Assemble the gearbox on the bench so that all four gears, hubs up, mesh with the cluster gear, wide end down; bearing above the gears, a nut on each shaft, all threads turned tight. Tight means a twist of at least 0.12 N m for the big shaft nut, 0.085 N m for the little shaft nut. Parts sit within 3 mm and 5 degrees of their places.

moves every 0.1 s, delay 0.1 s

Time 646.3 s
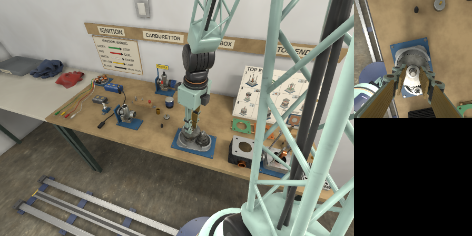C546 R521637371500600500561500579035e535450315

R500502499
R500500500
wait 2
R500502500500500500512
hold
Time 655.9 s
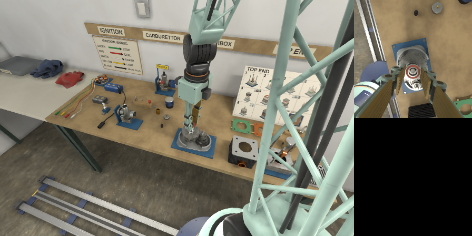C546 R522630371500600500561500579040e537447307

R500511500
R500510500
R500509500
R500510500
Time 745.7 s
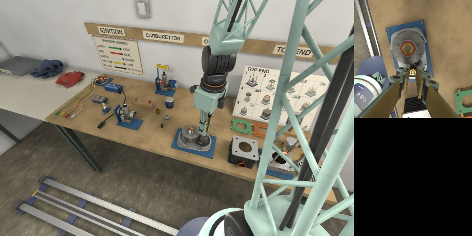C546 R536636366500600500567499574016e543447311

R500500500500543500500
R500500500500543500500
R500500500500543500500
R500500500500543501500
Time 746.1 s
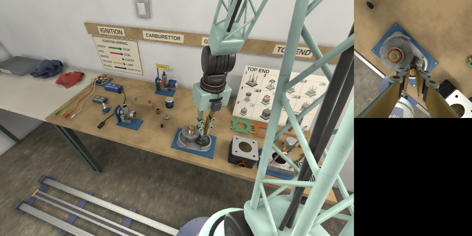C546 R536636366500600500598499521016e543447311

R500500500500542500500
R500500500500542500500
R500500500500543500500
R500500500500543500500
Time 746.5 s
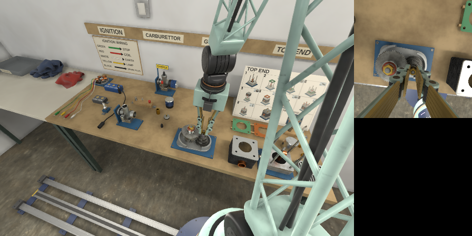C546 R536636366500600500592500461016e543447311

R500500500500543500500
R500500500500543500500
R500500500500543500500
R500500500500543501500
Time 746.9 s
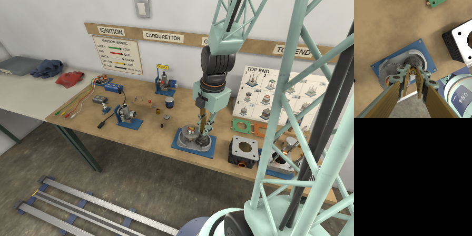C546 R536636366501600500552500415016e543447311

R500500500500543500500
R500500500500542500500
R499500500500542500500
R500500500500543500500
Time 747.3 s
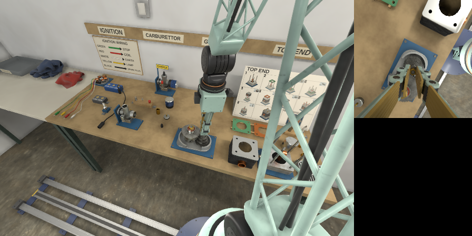C546 R536636366500600500493500400016e543447311

R500500500500543500500
R500500500500543500500
R500500500500543500500
R499500500500542499500
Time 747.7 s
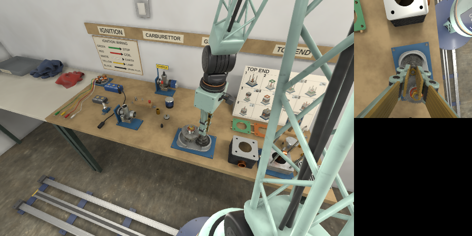C546 R536636366500600499436499423016e543448311

R500500500500538501500
R500500500500524500500
hold
R499500500500501500500
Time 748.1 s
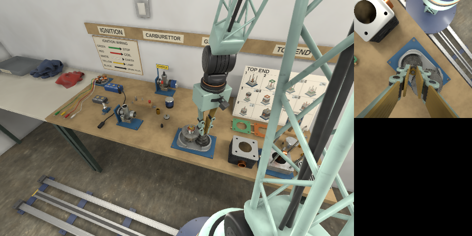C546 R536636366500600500407500465016e543448311

hold
hold
R500500501500500500511
hold
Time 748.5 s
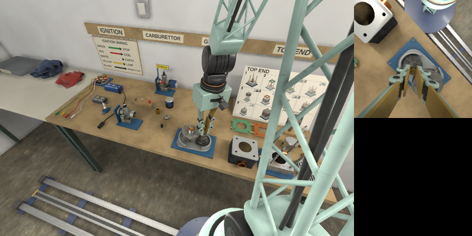C546 R536636366500600500406500466016e543448311

hold
hold
hold
hold
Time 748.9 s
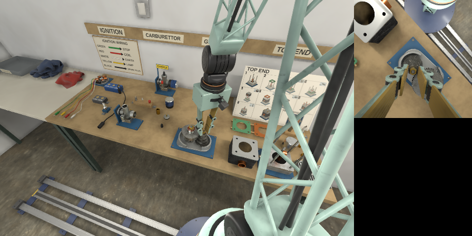C546 R536636366500600500406500466027e543448311

R500500499500496500500
R500500499500481500500
R500500500500466500500
R500500501500458500500
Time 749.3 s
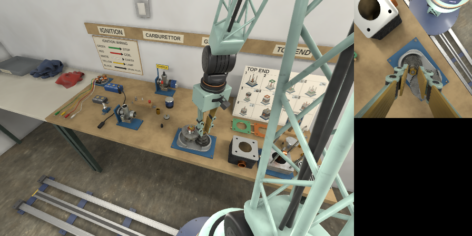C546 R536636366500600500413500450027e543448311

R500500500500457500500
R500500500500457500500
R500500500500457500500
R500500500500457500500
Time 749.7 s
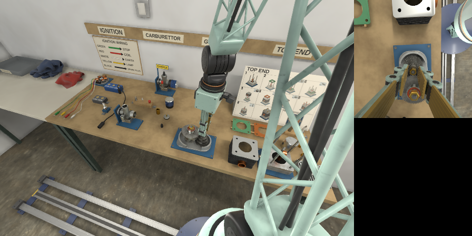C546 R536636366500600500459500409027e543448311

R500500500500457500500
R500500500500457500500
R500500500500457500500
R500500500500457500500
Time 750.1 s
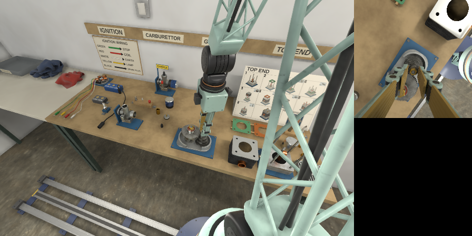C546 R536636366500600500520500402027e543448311

R500500500500457500500
R500500500500458500500
R500500500500458500500
R500500500500457500500
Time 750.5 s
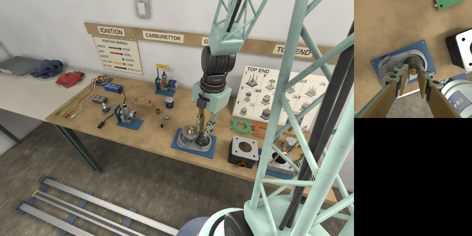C546 R536636366500600500573500431027e543447311

R500500500500457500500
R500500500500458500500
R500500500500458500500
R500500500500457500500
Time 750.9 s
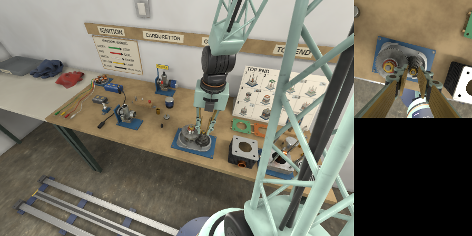C546 R536636366500600500599500487027e543447311

R500500500500457500500
R500500500500457500500
R500500500500458500500
R500500500500457500500
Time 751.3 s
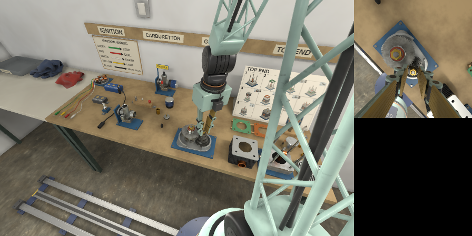C546 R536636366500600500588500547027e543447311

R500500500500457500500
R500500500500457500500
R500500500500458500500
R500500500500458500500
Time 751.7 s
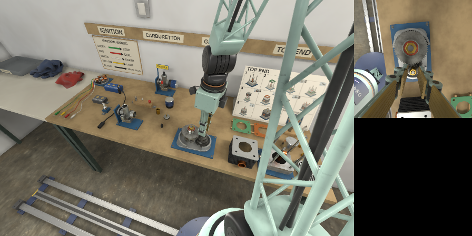C546 R536636366500600500544500590027e543447311

R500500500500457500500
R500500500500457500500
R500500500500457500500
R500500500500458500500
